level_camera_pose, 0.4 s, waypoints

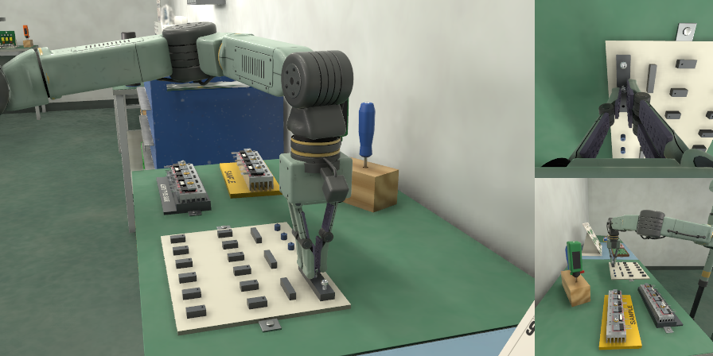R 59 331 672, 0 100 0, -97 0 -25, 8. Base. Camera 1130, 0 30 95, 100 1 0
R515583418500600500403500475008 B500500500

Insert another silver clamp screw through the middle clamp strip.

R511569425500600500403500475006
